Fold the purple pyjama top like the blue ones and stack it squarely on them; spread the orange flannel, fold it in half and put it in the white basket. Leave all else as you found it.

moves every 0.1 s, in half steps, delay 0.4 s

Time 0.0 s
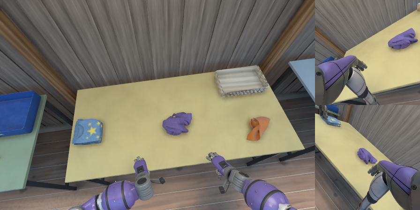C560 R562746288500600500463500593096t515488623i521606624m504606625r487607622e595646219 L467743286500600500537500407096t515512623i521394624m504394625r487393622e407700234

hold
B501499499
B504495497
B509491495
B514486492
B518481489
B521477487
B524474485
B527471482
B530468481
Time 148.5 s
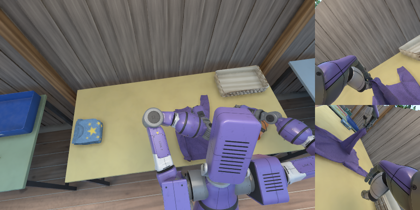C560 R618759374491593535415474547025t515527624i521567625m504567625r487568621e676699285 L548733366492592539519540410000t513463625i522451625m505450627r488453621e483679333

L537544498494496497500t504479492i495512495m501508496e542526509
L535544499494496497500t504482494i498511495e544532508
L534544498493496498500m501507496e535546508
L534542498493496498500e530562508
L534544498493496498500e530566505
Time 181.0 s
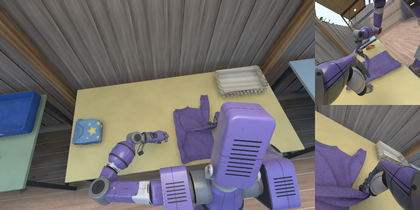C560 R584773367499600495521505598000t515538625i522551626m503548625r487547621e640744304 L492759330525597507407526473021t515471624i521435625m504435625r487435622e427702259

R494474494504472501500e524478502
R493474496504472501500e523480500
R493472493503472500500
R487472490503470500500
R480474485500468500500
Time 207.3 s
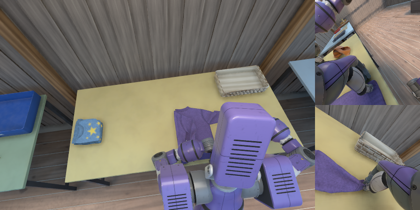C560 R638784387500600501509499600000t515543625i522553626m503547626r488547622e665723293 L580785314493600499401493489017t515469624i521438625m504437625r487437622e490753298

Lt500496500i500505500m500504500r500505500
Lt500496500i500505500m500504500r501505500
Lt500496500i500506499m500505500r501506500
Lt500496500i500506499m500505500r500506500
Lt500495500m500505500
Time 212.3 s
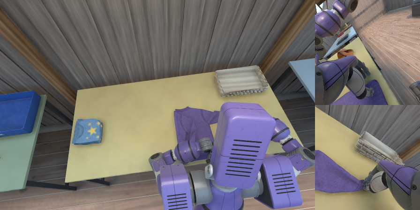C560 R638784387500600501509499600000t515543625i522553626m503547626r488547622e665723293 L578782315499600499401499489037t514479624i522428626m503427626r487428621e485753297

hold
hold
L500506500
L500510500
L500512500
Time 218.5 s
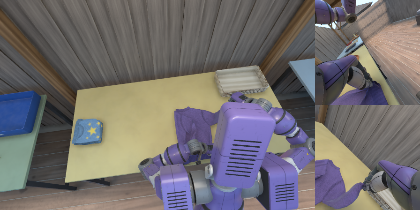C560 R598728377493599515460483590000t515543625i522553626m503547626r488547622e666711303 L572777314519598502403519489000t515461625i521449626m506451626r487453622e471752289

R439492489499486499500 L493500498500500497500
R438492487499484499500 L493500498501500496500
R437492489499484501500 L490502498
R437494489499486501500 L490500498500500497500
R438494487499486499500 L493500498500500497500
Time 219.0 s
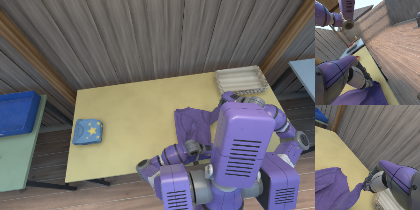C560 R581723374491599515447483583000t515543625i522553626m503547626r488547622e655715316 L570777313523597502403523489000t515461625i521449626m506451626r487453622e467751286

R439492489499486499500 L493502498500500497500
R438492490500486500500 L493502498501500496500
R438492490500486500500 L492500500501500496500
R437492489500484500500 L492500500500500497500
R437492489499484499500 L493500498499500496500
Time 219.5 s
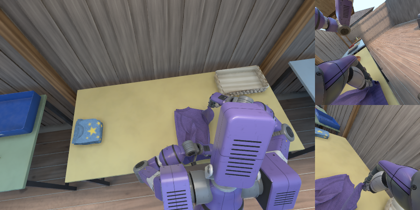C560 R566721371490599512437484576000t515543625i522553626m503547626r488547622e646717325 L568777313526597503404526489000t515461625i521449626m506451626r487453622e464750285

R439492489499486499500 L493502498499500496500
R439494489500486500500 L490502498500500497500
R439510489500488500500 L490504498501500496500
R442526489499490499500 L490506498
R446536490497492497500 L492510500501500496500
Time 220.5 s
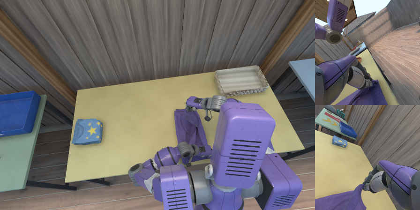C560 R533723366490599507420488559000t515543625i522553626m503548626r488547622e620718338 L564779313533594504406533490000t514455624i521451625m506453625r487453622e458747280

R446534490500492497500 L490510498500500494500
R446534490499492499500 L492508500
R446536490497492497500 L493508498500500497500
R449538491497492497500 L493508498500500494500
R461546494499494499500e475508494
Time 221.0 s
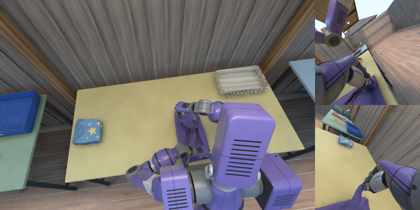C560 R517734363494600505415492553000t515544625i522553626m503548626r488547622e605722339 L561781312538593504408538490000t515454623i522450626m506453625r487453622e454745277

R476554495500494497500 L497502500
R483558497500494497500
R483560497499494499500
R483558497499494499500
R482560495499494499500t506531483
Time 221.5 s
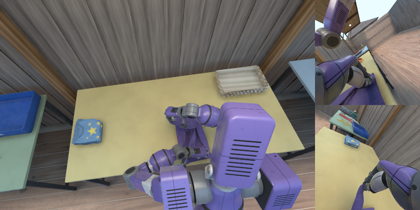C560 R505744361496600502412495547000t515544625i522553626m503548626r488547622e597724338 L559783312541591504409541490000t515454623i522450626m506453625r487453622e452743276

R483558497500494497500
R486554497499496496500
R490536498
hold
hold
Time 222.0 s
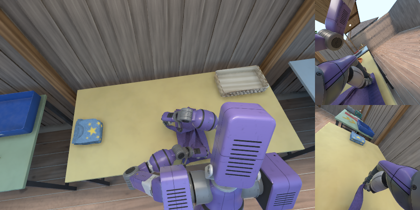C560 R500761360498600501409498541000t514547624i522553626m504545624r488547622e593731334 L559783312541591504409541490000t515454623i522450626m506453625r487453622e452743276

hold
hold
hold
hold
hold
hold
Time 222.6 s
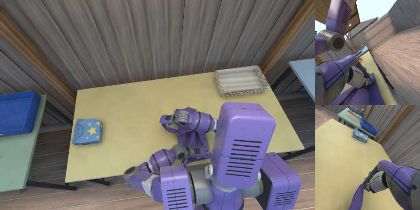C560 R498767359500600500408500540000t514547624i522554626m504545624r488547622e592732333 L559783312541591504409541490000t515454623i522450625m506453625r487453622e452743276

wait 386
R493504498 L496494499t505471484i497520490r500499500
R484508498 L492490497t503484492i498509496m499501498r500492501
R480510497 L489488497t501508499i500491500m498484500r499481501
R480510497 L490488498t501520501i500480500m500479500r499476500
R480510497 L490488498t501521502i500482500m499478501r500482499
R480510497 L490490498t500520502i499484500r501489499
R482508498 L492490497m499493500
R483508500 L492488497
R487504498
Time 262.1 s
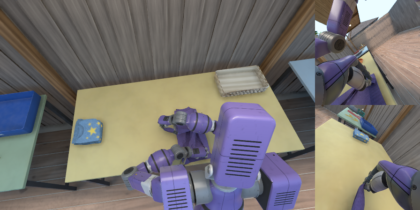C560 R494769359500600500408500540000t514547624i522554626m504545624r488547622e588732332 L557780311541591504409541490003t515460623i522443626m504442625r486437623e450742276

R496502499 L497498500m500499500
hold
hold
hold
hold
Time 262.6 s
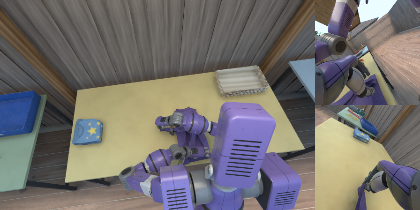C560 R490772358500600500408500540000t514547624i522554626m504545624r488547622e584732331 L555778311541591504409541490037t515479625i521427626m504427625r487426622e448739275

hold
L510504502498500510500
L521506505497500520500
L525508506497500523500
L525508506498500524500
L527508505498500524500
L524506505498500521500
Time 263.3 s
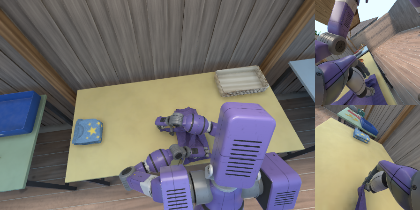C560 R490772358500600500408500540000t514547624i522554626m504545624r488547622e584732331 L556778311538592504408538490038t515480625i521427626m504427625r487426622e449740276

L517510503498500516500
L508510503500500511500
L504512501500500508500
L503512500498500507500
L506512500498500507500
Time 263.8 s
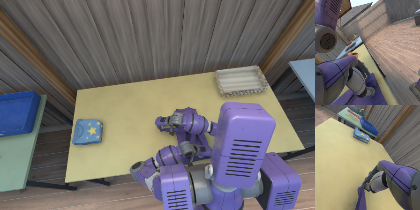C560 R490772358500600500408500540000t514547624i522554626m504545624r488547622e584732331 L562781312518598501402518489038t515480625i521427626m504427625r487426622e461747284

L504510501500500508500
L501508501
hold
hold
hold
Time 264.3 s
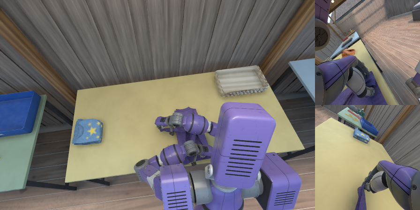C560 R490772358500600500408500540000t514547624i522554626m504545624r488547622e584732331 L563784313509600500401509489038t515480625i521427626m504427625r487426622e466749287

Lt500494500i500506500m500505500r500505500
hold
L499500499t500494500i500506500m500505500r500505500
Lt500495500i500506500m500505500r500505500
Lt500495500i500506500m500505500r500505500
Lt500495500i500506500m500505500r500505500
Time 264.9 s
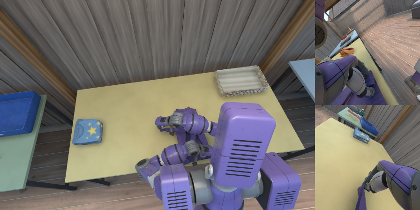C560 R490772358500600500408500540000t514547624i522554626m504545624r488547622e584732331 L563785313507600501401507489036t515479625i521428626m504428625r487427622e467750287

Lt500495500i500506500m500505500r500505500
Lt500495500i500506500m500505500r500505500
Lt500495500i500507500m500505500r500505500
Lt500495500i500507500m500506500r500505500
Lt500494500i500507500m500506500r500505500
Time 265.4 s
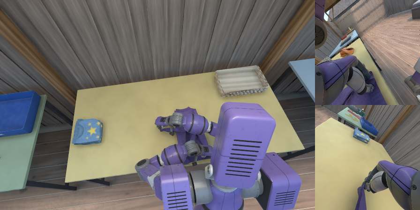C560 R490772358500600500408500540000t514547624i522554626m504545624r488547622e584732331 L563785313507600501401507489018t515470625i521438626m504436625r487436622e467750287

Lt499494500i500508499m500506500r500505500
Lt499493500i500508498m500506500r500505500
Lt500491499m500506499r500506500
Lt500495498m500507499r500506500
Lt502483494i499510496m501505497r500505500
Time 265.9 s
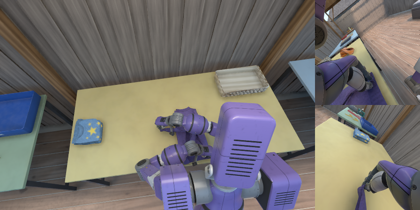C560 R490772358500600500408500540000t514547624i522554626m504545624r488547622e584732331 L563785313507600501401507489003t516463625i521446627m504445626r487444622e467750287

Lt503470487i498517492m501508495
Lt505460480i497522489m501510494
hold
L499500501
L497500500m502509495
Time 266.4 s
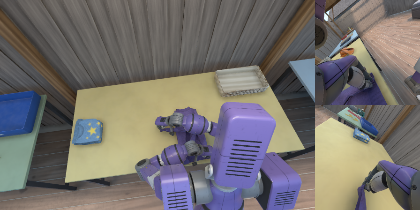C560 R490772358500600500408500540000t514547624i522554626m504545624r488547622e584732331 L563785313507600501401507489000t515462626i522449626m504450626r487452622e467750287

hold
hold
L497500500
hold
hold
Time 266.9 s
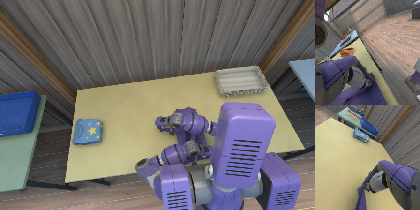C560 R490772358500600500408500540000t514547624i522554626m504545624r488547622e584732331 L563785313507600501401507489000t515459625i522449626m503451625r487452622e466750287

L497500500
hold
hold
L497502500
hold
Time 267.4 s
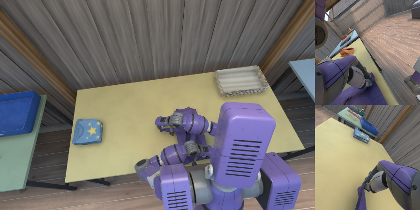C560 R490772358500600500408500540000t514547624i522554626m504545624r488547622e584732331 L562785312507600501401507489000t515459625i522449626m505451625r487452622e466749287

hold
L500500500
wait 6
L497496500500500497500
L493492498500500494500
L490490498500500494500
L493490498500500494500
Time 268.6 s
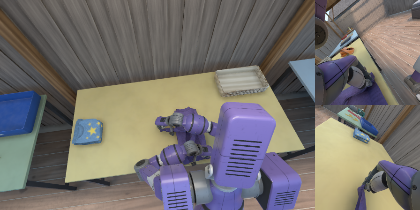C560 R490772358500600500408500540000t514547624i522554626m504545624r488547622e584732331 L562785312507600501401507489000t515459625i522449626m505451625r487452622e465749287

L493490498500500494500
L493492498500500494500
hold
L497498500
hold
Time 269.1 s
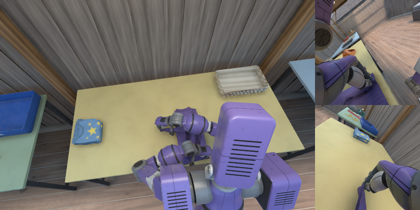C560 R490772358500600500408500540000t514547624i522554626m504545624r488547622e584732331 L560782312511599501401512489000t515459625i522449626m505451625r487452622e462748286

hold
R497502500e500492506 L496500499500500497500
R494502500e498488510 L490500498
R493504498e497488508 L487500498
R492502500e496488507 L487500498
R492502500e496488507 L487502498500500497500
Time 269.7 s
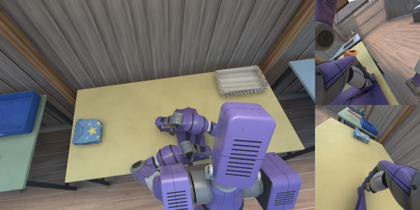C560 R490772358500600500408500540000t514547624i522554626m504545624r488547622e584732331 L559781312513599501402513489000t515459625i522449626m505451625r487453622e461747285

R493504498e496488507 L486502497
R493502498e496488507 L486500497
R493502498e496488507 L487500498501500499500
R493504498e494488506 L487502498500500497500
R492502500e494488506 L487500498
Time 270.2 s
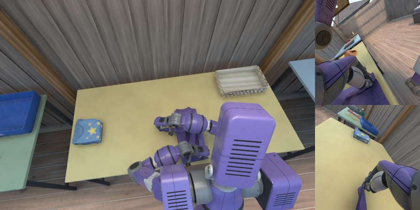C560 R488772358500600500408500540000t514547624i522554626m504545624r488547622e583729333 L556781312516599501402516489000t515459625i522449626m505451625r487453622e457745283

L493500498
hold
L500500500
hold
hold
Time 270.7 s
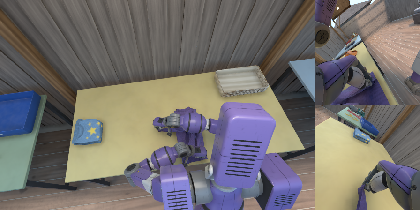C560 R486773358500600500408500540000t514547624i522554626m504545624r488547622e582726335 L552782311517599501402517489000t515459625i522449626m505451625r487453622e453743280

L500504500501500501500
L501506499500500503500
L501508499499500504500
L503508500499500504500
L503504500500500503500
L500502500
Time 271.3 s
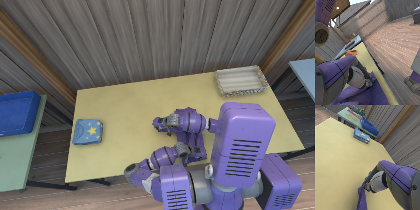C560 R486773358500600500408500540000t514547624i522554626m504545624r488547622e582726335 L552782311516599502402517489000t515459625i522449626m505451625r487453622e453743280

hold
hold
hold
Lt504464482
Lt503475488i497514494m499503497r500496500
Lt501497496i499497499m499491499r500486501
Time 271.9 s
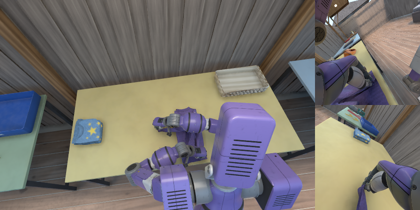C560 R486773358500600500408500540000t514547624i522554626m504545624r488547622e582726335 L553783311514599501402514489000t515459625i522449626m505451625r487453622e454744281

Lt500512499i499487500m499483501r499483500
Lt501515500i501485499m500484501r501488500
Lt501517501i501485499m500488501r501492499
Lt500508501i500494500m500496500r501495500
Lt500501500i500499500m500499500
Li500502500m500501500
hold
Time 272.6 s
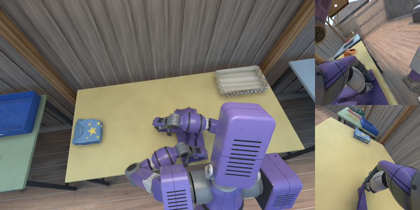C560 R486773358500600500408500540000t514547624i522554626m504545624r488547622e582726335 L553783311514599501402514489020t515470624i521436625m504435626r487437622e454744281

Li500501500
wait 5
L500490500500500497500
L501480499
L500476500501500496500
L500478500501500496500
L500486500
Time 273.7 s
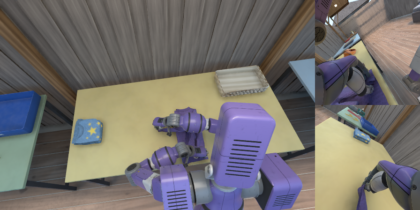C560 R486773358500600500408500540000t514547624i522554626m504545624r488547622e582726335 L553783311514599501402514489025t515473624i521433625m504433625r488432622e454744281

L500494500
hold
hold
L473492504500498492500t500503500i500497500m500497500r500497500
L443482507502496484500t500509500i500491500m500491500r500491500
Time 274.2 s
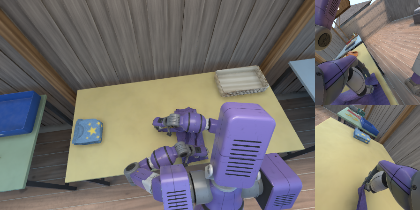C560 R486773358500600500408500540000t514547624i522554626m504545624r488547622e582726335 L553778311517599502402517489025t515473624i521433625m504433625r488432622e453743281

L432478507502496482500t500514500i500486500m500486500r500489500
L432480507502496482500t500513500i500487500m500487500r500489500
L428486509502494487500r500492499
L421494507502492493500
L418496504501490496500
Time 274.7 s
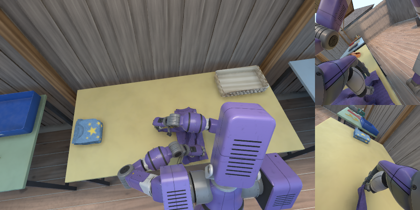C560 R486773358500600500408500540000t514547624i522554626m504545624r488547622e582726335 L545775312524597503404524487036t515478624i521428625m504428625r488427622e446737277

L418498504500490494500r500499500
L418498504500490494500
L415498504501490496500
L421496504501492496500
L418496504500492497500
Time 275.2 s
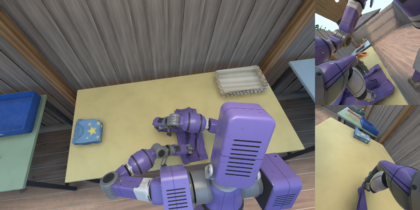C560 R486773358500600500408500540000t514547624i522554626m504545624r488547622e582726335 L525772314533594507408533481057t515489624i521417625m504417625r488417621e432717266

L415490507500488500500
L408486508499484501500
L406482510497482503500
L408482508499482504500
L412484507499484504500
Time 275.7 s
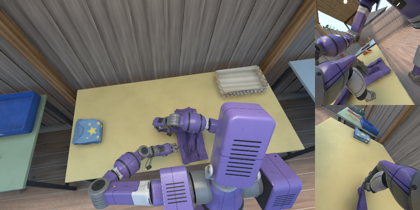C560 R486773358500600500408500540000t514547624i522554626m504545624r488547622e582726335 L503771315535593510411537473057t515489624i521417625m504417625r488417621e426700257

L414486508499484504500
L412484510497484506500
L414484508497484506500
L441490505497488503500
L477496502
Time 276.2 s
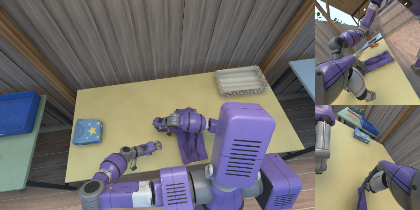C560 R486773358500600500408500540000t514547624i522554626m504545624r488547622e582726335 L478767318531594514415534459057t515489624i521417625m504417625r488417621e426681253

L497500500
hold
hold
R510490499500506500500
R523476498500514500500
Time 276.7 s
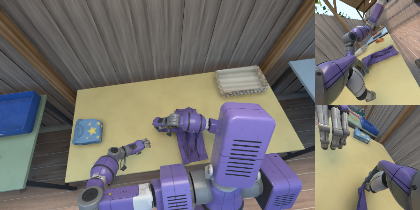C560 R486773358500600500408500540000t514547624i522554626m504545624r488547622e582726335 L463764320527595515419531450057t515489624i521417625m504417625r488417621e427679247

R530470496500518500500
R533468496500518500500
R531470495500518500500
R530472496500518500500
R534474492500522500500
R540480487500526500500
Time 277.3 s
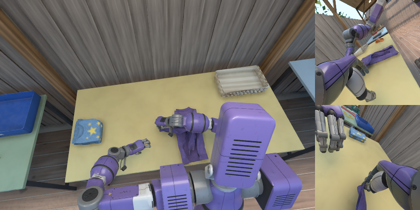C560 R491768357500600501413499549000t514547624i522554627m504545624r488547622e586726336 L463764320527595515419531450057t515489624i521417625m504417625r488417621e427679247

R543484484499526499500
R541486482499526499500
R540486484499526499500e521502499
R540484484500526500500e520500500
R544484485500526500500
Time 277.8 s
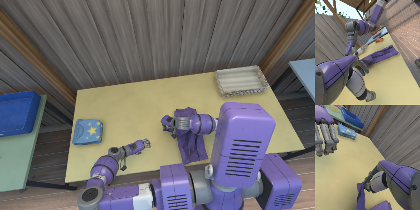C560 R500761355499600501425499566000t514547624i522554627m504545624r488547622e593726336 L463764320527595515419531450057t515489624i521417625m504417625r488417621e427679247

R544486482499526499500
R543494481499528499500
R543502481500528497500
R544508480500528497500
R547510480500530500500
